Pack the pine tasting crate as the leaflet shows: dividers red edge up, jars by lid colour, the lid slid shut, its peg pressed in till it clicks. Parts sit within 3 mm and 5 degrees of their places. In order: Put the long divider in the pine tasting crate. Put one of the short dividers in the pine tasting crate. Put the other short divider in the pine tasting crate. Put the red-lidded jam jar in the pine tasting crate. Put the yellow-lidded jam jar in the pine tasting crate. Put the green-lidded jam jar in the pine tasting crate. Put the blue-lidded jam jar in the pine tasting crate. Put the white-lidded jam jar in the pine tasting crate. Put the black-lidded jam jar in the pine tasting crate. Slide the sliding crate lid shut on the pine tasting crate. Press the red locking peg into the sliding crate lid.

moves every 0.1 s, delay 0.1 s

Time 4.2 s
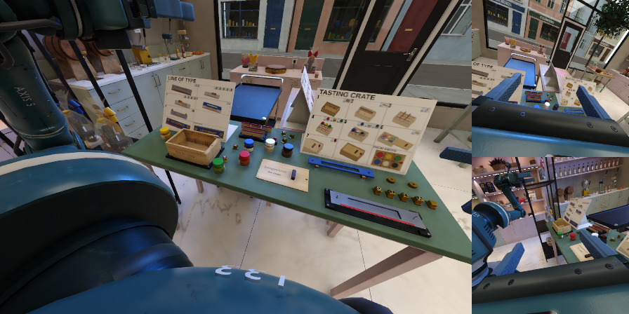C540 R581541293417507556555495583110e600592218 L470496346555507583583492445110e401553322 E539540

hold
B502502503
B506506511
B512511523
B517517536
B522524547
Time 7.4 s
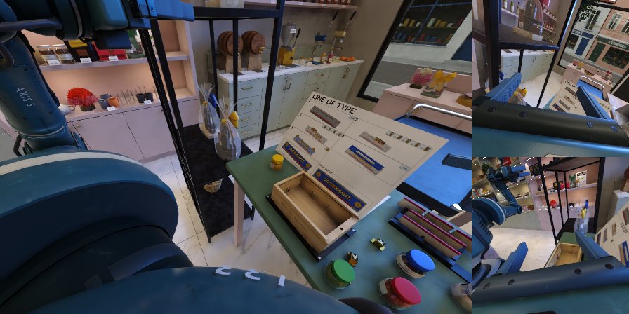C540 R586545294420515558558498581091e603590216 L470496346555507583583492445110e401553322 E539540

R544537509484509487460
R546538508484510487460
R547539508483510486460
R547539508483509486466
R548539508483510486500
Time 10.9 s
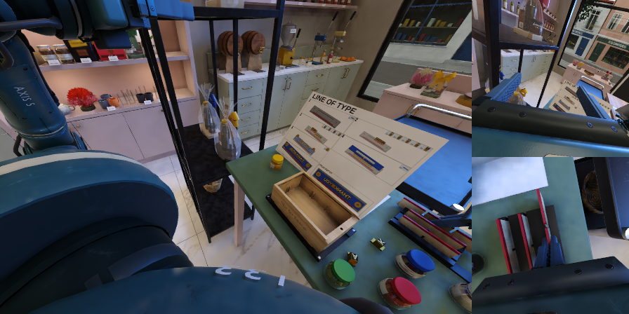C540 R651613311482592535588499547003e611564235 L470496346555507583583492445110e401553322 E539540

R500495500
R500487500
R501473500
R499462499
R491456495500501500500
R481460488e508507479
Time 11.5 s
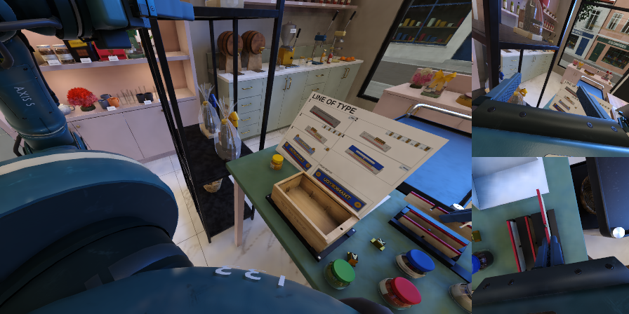C540 R651603310483592535588499547003e612561234 L470496346555507583583492445110e401553322 E539540

R470474481500502501500e506519470
R461487475500503501500e503527464
R455497474500503501500
R452500476500503501500
R449500480499504501500
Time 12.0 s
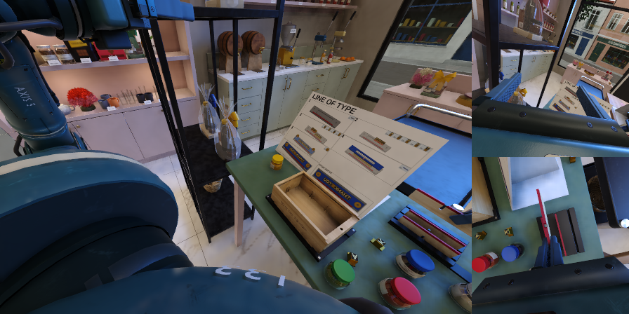C540 R634591301485592536590498543003e615571218 L470496346555507583583492445110e401553322 E539540

R448500484499504501500
R446500490500504501500e498509485
R446501495500504502500e498506493
R445501502500504502500
R446500508500504501500
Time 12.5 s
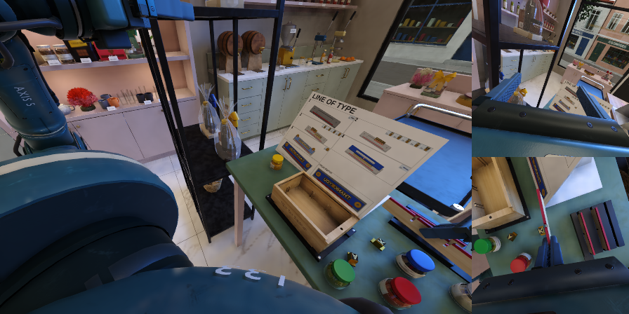C540 R607591294487592536593499537003e614577208 L470496346555507583583492445110e401553322 E539540

R447500515500504500500e492505524
R449500520500504500500e494498529
R452500525500504501500
R454499529500503501500
R457499532500503500500
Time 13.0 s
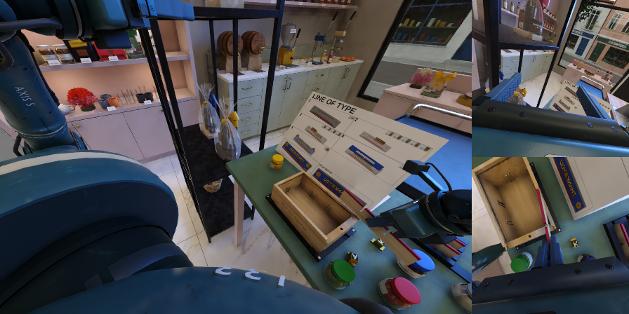C540 R580591302489592537596500529003e609579221 L470496346555507583583492445110e401553322 E539540

R460500534500503500500
R464500534500503500500
R469500531501503500500
R478500523501502500500e481499523
R486499515
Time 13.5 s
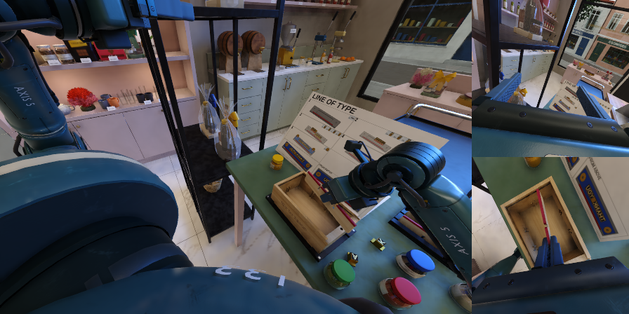C540 R561591319491592537597500524003e599578242 L470496346555507583583492445110e401553322 E539540

R493500507500501500500
hold
hold
hold
hold
R501505500503500497500
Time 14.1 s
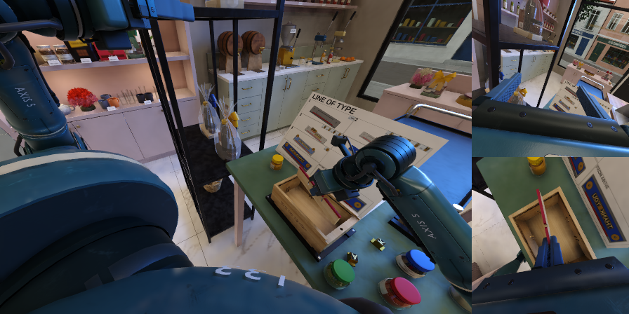C540 R557591323491592538597500523003e595578246 L470496346555507583583492445110e401553322 E539540

R502510499505499493500
R501515498507499490500
R500517499507499489500
R499516500505494488500
R499513500503488488500
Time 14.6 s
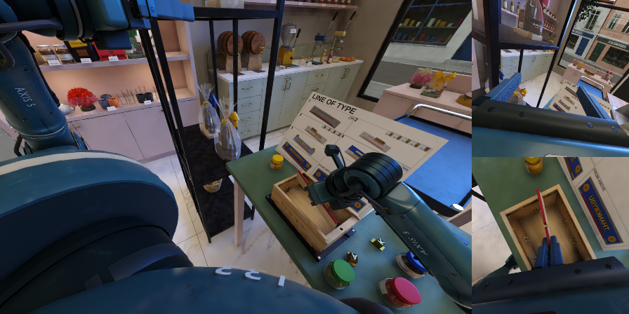C540 R557597323502589546596486523003e596580243 L470496346555507583583492445110e401553322 E539540

R500512500502484487500
R499512499501483488500
R499510499501489492500
R500508500500496497500
R500506500
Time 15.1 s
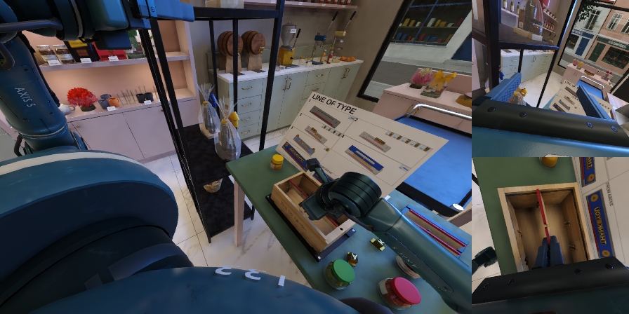C540 R557604322509586550583466544003e598579241 L470496346555507583583492445110e401553322 E539540

R500504500
R499502499
R498501499500500501500
R497501498499500503500
R497501499497500506500
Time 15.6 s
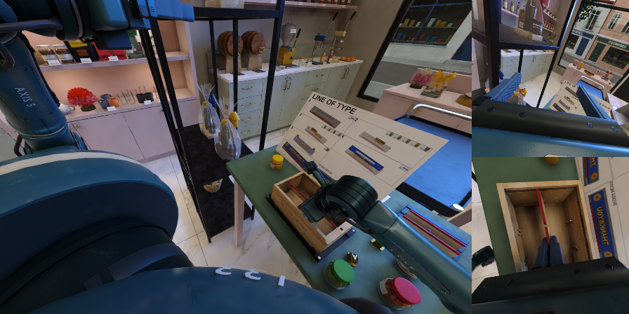C540 R556605322509586550583466545003e598580240 L470496346555507583583492445110e401553322 E539540

R499501500495500510500
R500501500493500513500
R501501500492500514500
R501502501492500514500
R501502501493500512500
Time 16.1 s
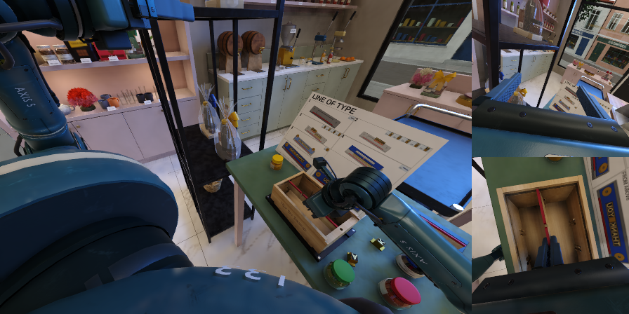C540 R556605322493590542587485547003e598580239 L470496346555507583583492445110e401553322 E539540

R501502501495500509500
R501501501
R501500500499500502500
hold
R500500500500500500500
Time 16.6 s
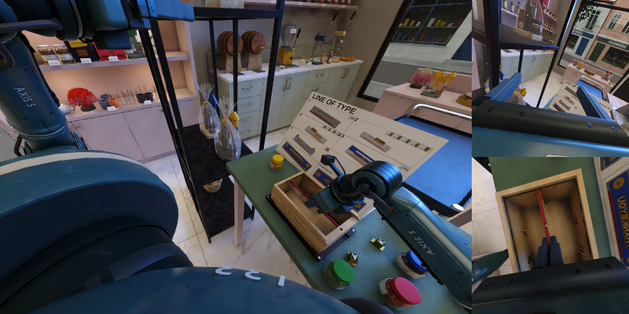C540 R557606323481592535588500547003e598580239 L470496346555507583583492445110e401553322 E539540

hold
R500504500
R500508500500500499500
R501512500
R500513501
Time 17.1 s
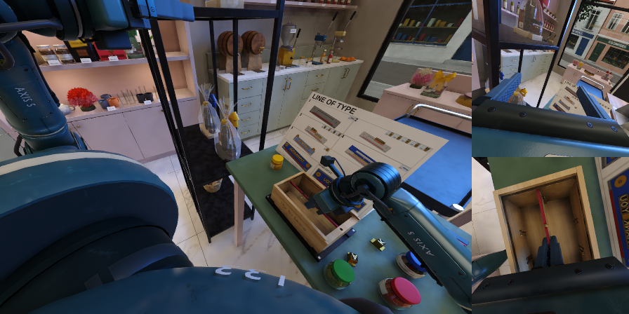C540 R557608323481592535588500547003e598581239 L470496346555507583583492445110e401553322 E539540

R500511500
R500507500
R501503500
hold
R500501500501500500500
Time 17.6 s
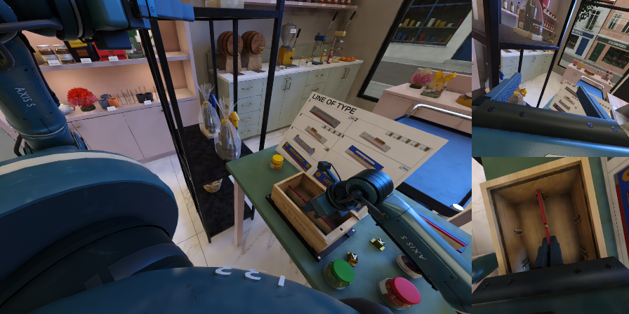C540 R557612323482592535588499547003e598582238 L470496346555507583583492445110e401553322 E539540

hold
hold
E498500
E483502
E456504
E421508
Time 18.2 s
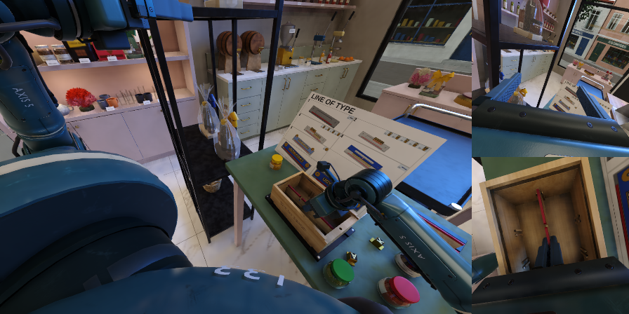C540 R556612324482592535587499549003e598582239 L468496345554507584584492446110e400553321 E538540

E389511
E367513
E358513
E364513
E384511
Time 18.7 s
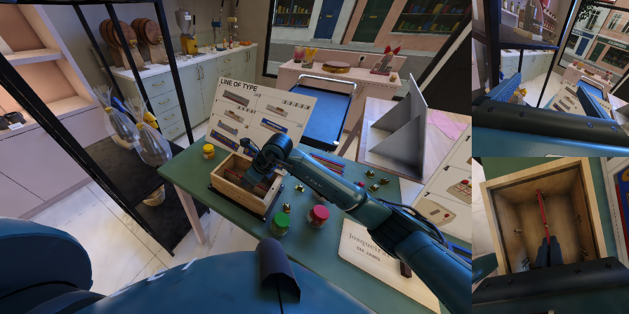C543 R499611340466592520549499587003e579581290 L413495313502507600600492498110e368552256 E506543

E416508
hold
hold
hold
hold
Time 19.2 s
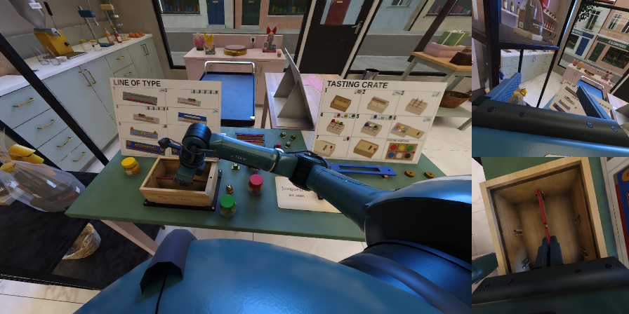C545 R454610331461592504508499600003e547581319 L387494270460507592591492540110e369551199 E482546

hold
hold
hold
R500501500500500500513
hold
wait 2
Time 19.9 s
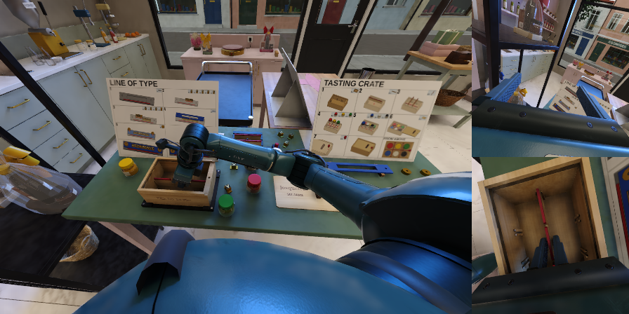C545 R453611331461592504507499600016e546581319 L387494269460507591591492541110e370551198 E481546

R500497500
R500491500
R500481500
R499468500e493490506
R503458503
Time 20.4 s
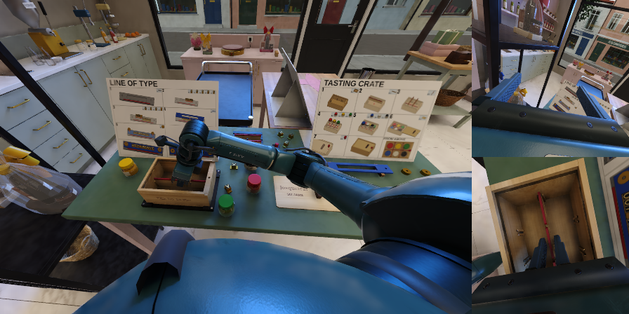C545 R453607331461592504507499600016e546579320 L387494269460507591591492541110e370551198 E481546

R511455510
R521463520
R531482529
R539499536499500500504
R543506539
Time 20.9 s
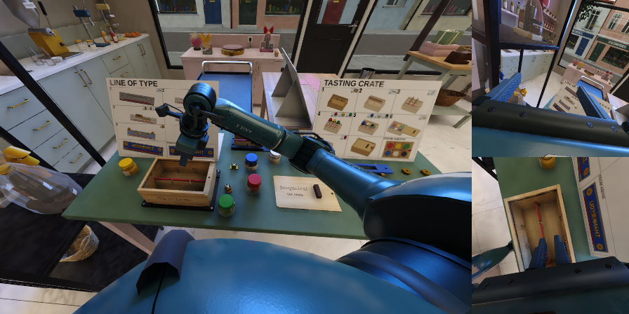C545 R461588338461592504507499600016e549571325 L387494269460507591591492541110e370551198 E481546

R542507538
R542508538e529500496
R542508538
R542507538
R542507538500500499500
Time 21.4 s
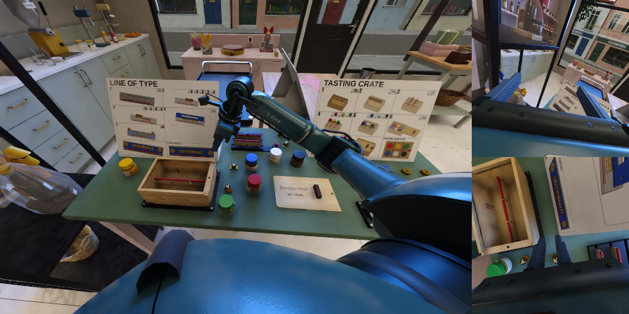C545 R483592358460592503507500600020e566571324 L387495269460507591591492541110e370552198 E481546

R542507538
R540506537
R538506535500500500500
R531505529
R523504521
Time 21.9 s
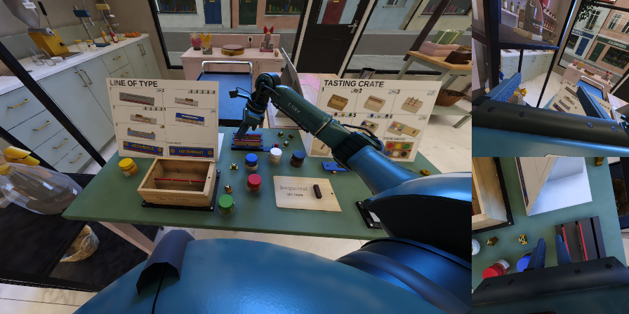C545 R504595377461592503507500600020e575567323 L387495269460507591591492541110e370552198 E481546

R513502512
hold
R501500501
hold
hold
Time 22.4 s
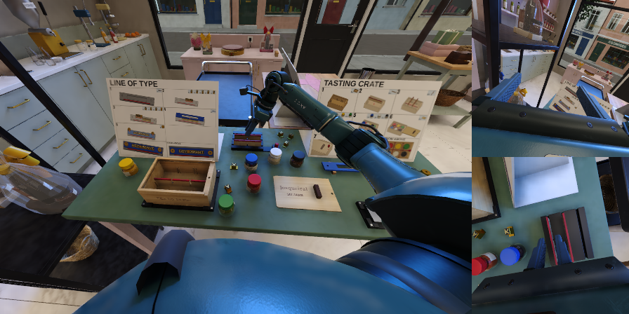C545 R511596383461592503507500600020e576565324 L387495269460507591591492541110e370552198 E481546

R498505500
R495511500
R492519500500501499500
R490524500
R490525500
R491522500
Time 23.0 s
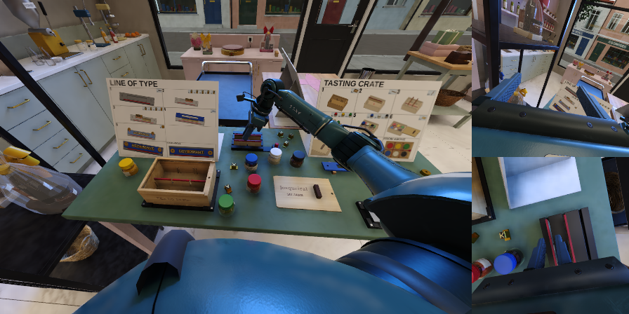C545 R508603383462592503508500600020e574568323 L387495269460507591591492541110e370552198 E481546

R493517500
R495513500
hold
R499502500
hold
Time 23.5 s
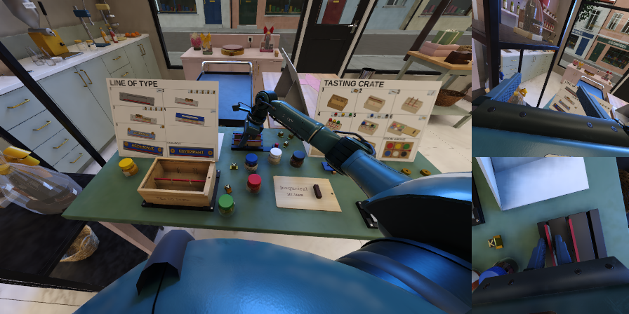C545 R505611383462592503508500600020e572571323 L387495269460507591591492541110e370552198 E481546

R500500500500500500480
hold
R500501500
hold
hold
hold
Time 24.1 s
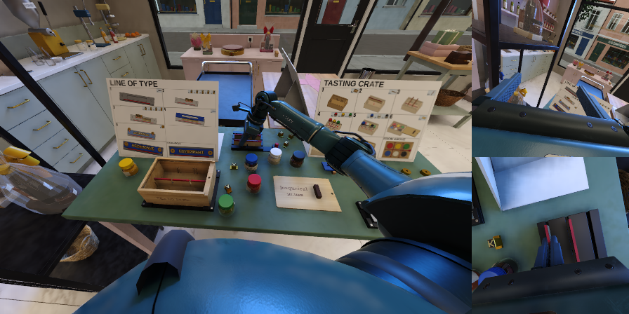C545 R505612384462592504508500600003e571571323 L387495269460507591591492541110e370552198 E481546

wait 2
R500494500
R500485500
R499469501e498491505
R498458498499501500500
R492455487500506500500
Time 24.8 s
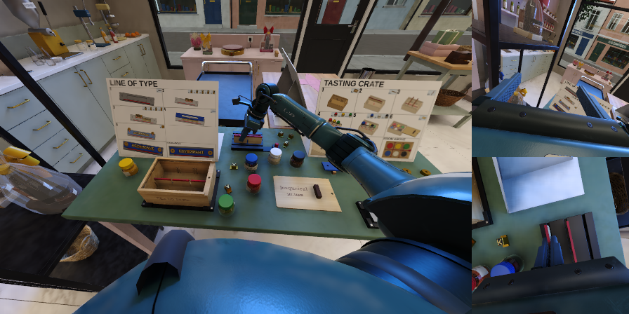C545 R505603384462592503508500600004e572569324 L387495269460507591591492541110e370552198 E481546

R485462474500513500500
R478477463500519500500
R473491457499522500500
R468499456499524500500
R464500458500525500500e479515499
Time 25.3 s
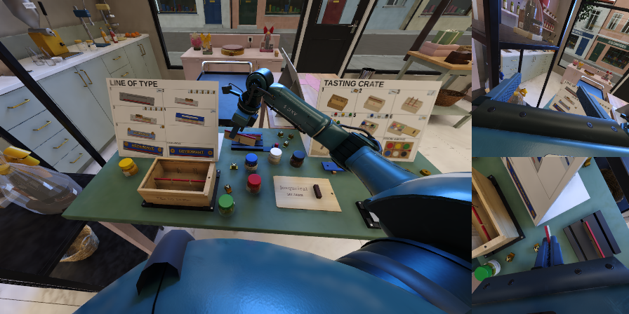C545 R494590367464592514537500593003e574568323 L387495269460507591591492541110e370552198 E481546

R459500461500526500500
R457500464500526500500
R454500468500526500500e453501505
R451500471500526501500e451488508
R449500476499526501500e449475510
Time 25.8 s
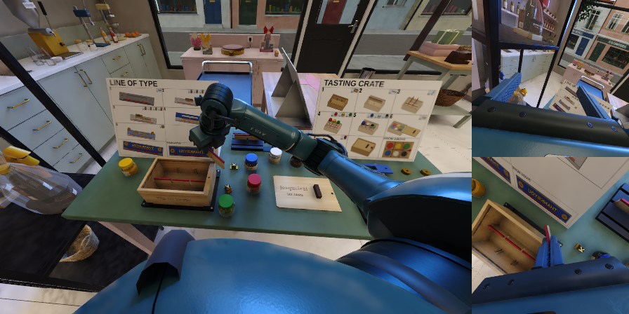C545 R472590348474592529574500567003e556573324 L387494269460507591591492541110e370551198 E481546

R449500480499525500500e447469507
R451500483500523500500e446471501
R457500487500520501500e451474496
R467500491500515501500e463482494
R479499495500509501500
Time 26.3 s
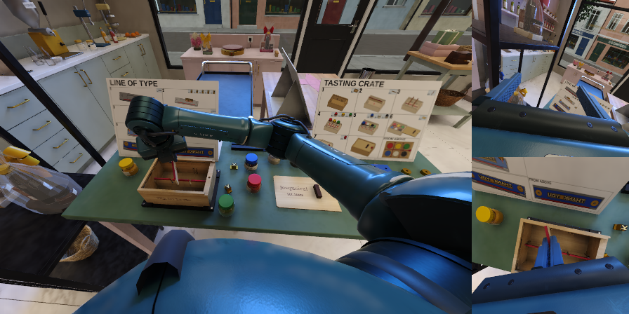C545 R447590339488592536595500532003e529559326 L387494269459507591591492541110e370551198 E481546

R491500498500504500500
R498500500500502500500
R500500500
hold
R500501500500500501500
R501505500501500504500
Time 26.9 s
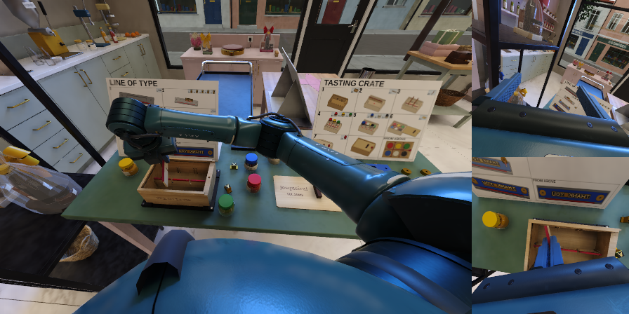C545 R444590338490592537597500526003e522556325 L387494269460507591591492541110e370551198 E481546

R502510499501500508500
R502515499501500511500
R502517500501501513500
R503516500499508514500
R505514501497515513500
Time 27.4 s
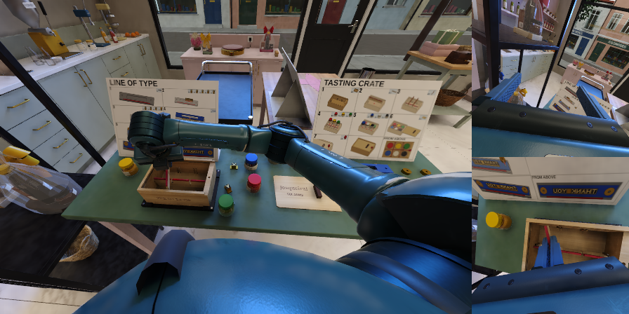C545 R444595338476589539596514525003e530563325 L387494269460507591591492541110e370551198 E481546

R506513501495521512500
R506513500494522511500
R504512499496515507500
R501510499
R499507498
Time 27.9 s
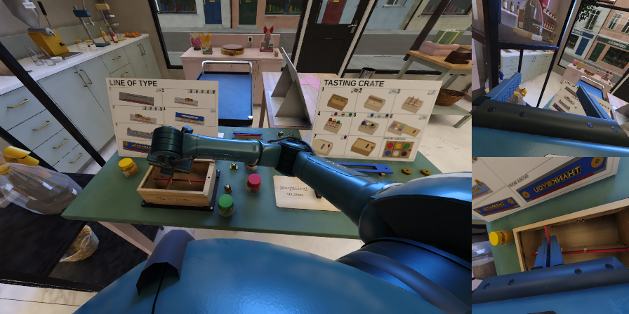C545 R447601338470586541594535495003e536572323 L387494269460507591591492541110e369551198 E481546

R499506498
R500506498
R502505498
R503505497500500496500
R503505497500500492500
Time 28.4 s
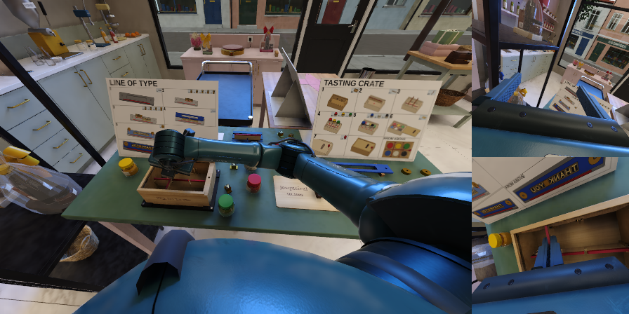C545 R447603339470586541593536493003e537573323 L387494269460507591591492541110e370551198 E481546

R500504497500499487500
R500504497499499484500e475483501
R499505497499499482500e474476502
R499505497499499483500e474475501
R499506497499499485500e477480499
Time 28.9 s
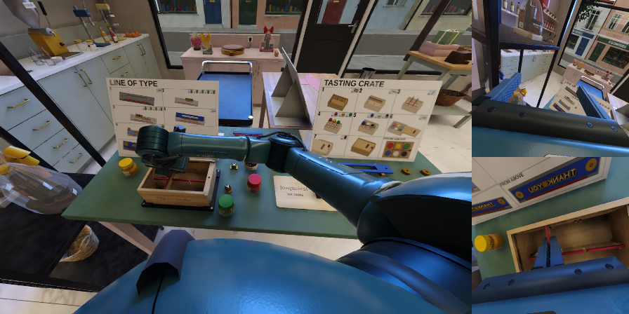C545 R447603339487591540598517492003e528566323 L387494269460507591591492541110e370551198 E481546

R498507497499499488500e480485497
R499507497500499492500
hold
hold
hold
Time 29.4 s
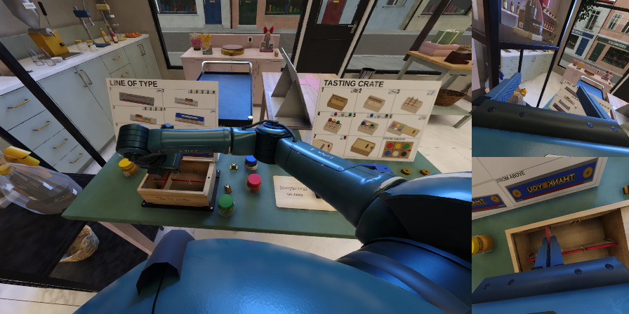C545 R446603339500592540600503492003e520559323 L387494269460507591591492541110e369551198 E481546

R500504497500499507500
R501501498501499517500
R501501498501499522500
R500502498501499522500
R499502498501499514500
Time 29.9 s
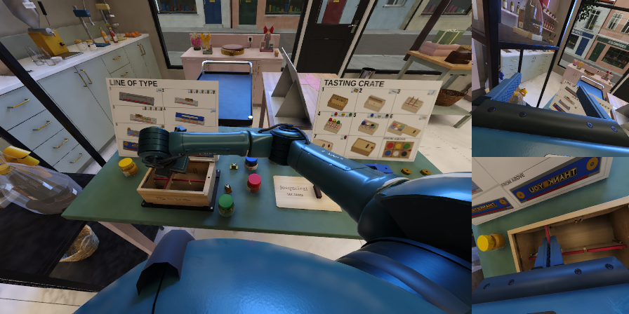C545 R447603339479589541596526492003e530563325 L387494269460507591591492541110e369551198 E481546

R499503499500499506500
R499503499
R501503499
R502503498500499497500
R502503498500499493500
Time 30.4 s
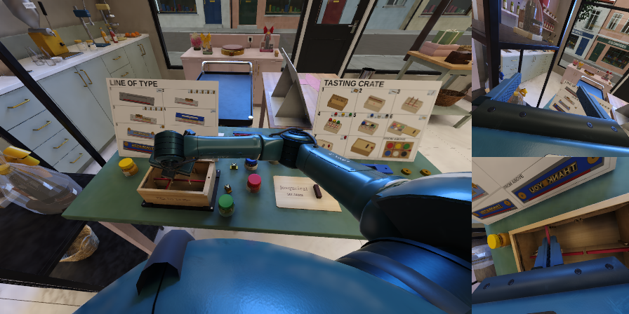C545 R448603339470586541593536493003e537567326 L387494269460507591591492541110e370551198 E481546

R501503499499500487500
R500502499498500484500
R499502499498500483500
R498502499499499484500
R498502499499499486500
